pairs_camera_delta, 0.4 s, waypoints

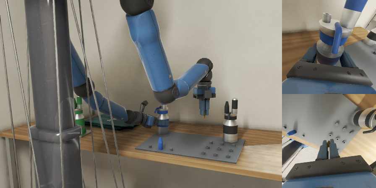R 303 89 1384, 4 98 17, 97 -8 22, 11. L 124 157 1643, 85 16 50, 48 13 -87, 71. Base. Camera 1338, -3 -99 -16

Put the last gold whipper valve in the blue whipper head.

R: position x=-25 y=-95 z=+108 rotation rx=+2.0 ry=+0.7 rz=-1.1 grip=-5 | L: position x=+0 y=+0 z=+0 rotation rx=+0.0 ry=+0.0 rz=+0.1 grip=-11 | base forward=+0 left=+0 turn_left=+0.0
